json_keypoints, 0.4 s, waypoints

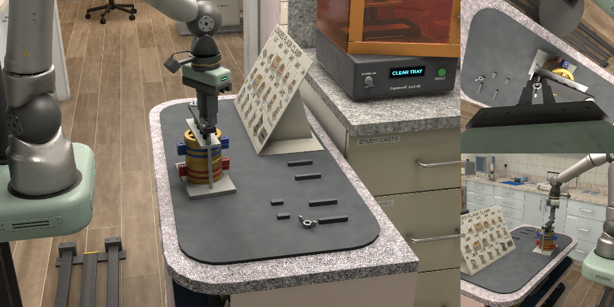R 417 -18 201, 0 0 -100, -58 82 0, 18. Base. Camera 283 -1300 741, 13 89 -44, 99 -15 -3
{"arm": {"points": [417.2, -18.6, 321.1, 428.1, -33.7, 201.1, 406.4, -3.0, 201.2]}, "base": [0.0, 0.0, 0.000]}

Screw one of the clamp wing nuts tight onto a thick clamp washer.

{"arm": {"points": [417.0, -19.5, 321.2, 432.0, -55.1, 201.2, 402.2, 16.5, 201.3]}, "base": [0.0, -0.1, 0.000]}
